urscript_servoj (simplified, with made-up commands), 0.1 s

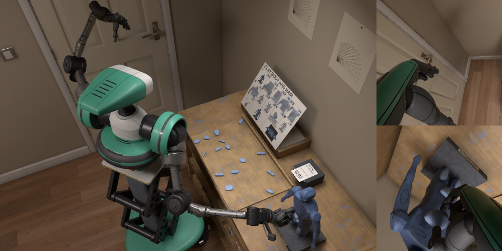R joints -36 15 92 94 74 -64 136, 30 -782 245, 77 -64 1, -1 -3 -100, 17, tips 17 24 107, 17 68 108, 6 45 62, -10 42 56, -22 41 51. L joints 106 57 -46 96 79 -115 32, 431 306 629, 0 0 -100, -100 0 0, 96, tips 15 12 123, 21 -106 124, 4 -106 125, -13 -107 122, -28 -104 102. Torso joints 331. Base. Camera -758 -822 1633, 56 37 -74, 47 -88 -9
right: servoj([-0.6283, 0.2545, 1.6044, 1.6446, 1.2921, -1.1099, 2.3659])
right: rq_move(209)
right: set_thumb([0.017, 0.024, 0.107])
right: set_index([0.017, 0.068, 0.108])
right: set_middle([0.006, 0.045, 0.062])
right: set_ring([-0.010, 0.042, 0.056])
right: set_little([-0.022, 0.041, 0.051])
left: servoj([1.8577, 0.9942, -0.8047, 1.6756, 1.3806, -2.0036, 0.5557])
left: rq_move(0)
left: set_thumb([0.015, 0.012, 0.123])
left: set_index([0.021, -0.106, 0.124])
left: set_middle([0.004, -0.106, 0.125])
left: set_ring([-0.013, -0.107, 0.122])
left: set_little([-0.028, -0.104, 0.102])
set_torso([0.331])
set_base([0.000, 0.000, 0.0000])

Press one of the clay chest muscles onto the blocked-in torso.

right: servoj([-0.6129, 0.2695, 1.5931, 1.6390, 1.2648, -1.0829, 2.3886])
right: rq_move(250)
right: set_thumb([0.017, 0.029, 0.105])
right: set_index([0.018, 0.062, 0.105])
right: set_middle([0.007, 0.045, 0.063])
right: set_ring([-0.010, 0.043, 0.056])
right: set_little([-0.021, 0.041, 0.052])
left: servoj([1.8576, 0.9957, -0.8038, 1.6768, 1.3816, -2.0039, 0.5557])
set_base([0.000, 0.000, 0.0002])
